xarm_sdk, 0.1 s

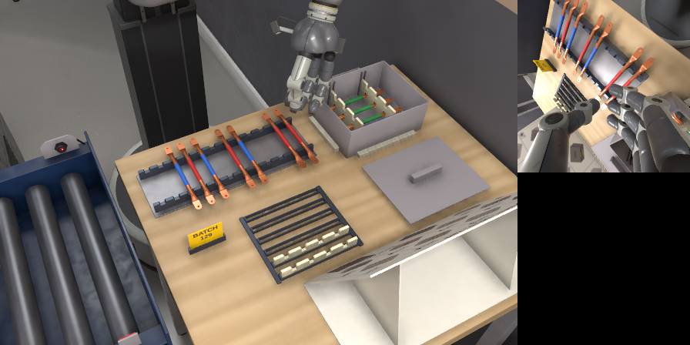R 499 126 964, 29 -41 -87, -49 71 -50, 13, tips 0 -19 176, 30 17 179, 0 17 178, -30 17 178. Base. Camera 1222 -352 1714, -58 30 -75, 47 88 -1
arm.set_servo_cartesian([499.1, 126.5, 964.3, -149.9, 0.3, -145.4])
arm.set_gripper_position(71)
arm.move_thumb(0.0, -19.0, 176.2)
arm.move_index(30.3, 17.4, 178.5)
arm.move_middle(0.0, 17.1, 178.3)
arm.move_ring(-30.3, 17.1, 178.3)
base.move(0.0, 0.0, 0.0)

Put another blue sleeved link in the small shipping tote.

arm.set_servo_cartesian([496.4, 68.9, 942.8, -149.7, 0.1, -163.2])
arm.set_gripper_position(72)
arm.move_thumb(0.0, -18.9, 176.3)
arm.move_index(30.3, 17.6, 178.5)
arm.move_middle(0.0, 16.5, 178.3)
arm.move_ring(-30.3, 16.5, 178.3)
base.move(0.1, 0.0, 0.0)
